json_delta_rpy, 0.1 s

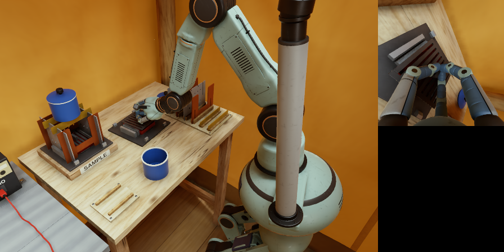R 519 -53 61, 81 -13 -57, 15 -90 41, 0, tips 0 -9 146, 4 2 145, -7 6 146. Base. Camera -66 743 730, 33 -73 -60, -91 -41 0

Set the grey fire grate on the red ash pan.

{"arm": {"position": {"x": 0.7, "y": 0.3, "z": -0.7}, "rotation": {"roll": 0.0, "pitch": -0.5, "yaw": 0.0}, "grip": 0.22, "index": {"index_x": 0.5, "index_y": 0.0, "index_z": 1.0}}}
